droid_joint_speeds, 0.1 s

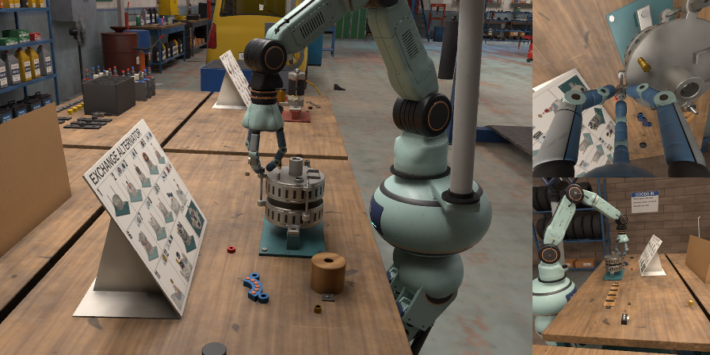R joints -34 21 98 -4 57 -94, 413 272 172, 0 0 -100, -64 77 0, 19, tips 0 -18 146, 15 9 146, -15 9 147. Torso joints 309. Base. Camera 358 1418 536, 4 -95 -32, -100 -5 3

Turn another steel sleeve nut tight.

[-0.02, 0.01, -0.01, -0.03, 0.01, -2.02, 0.93, 0.000, 0.000, 0.000, 0.000, 0.000, 0.000, 0.000, 0.000, 0.000, 0.000, 0.000, 0.000, 0.00]
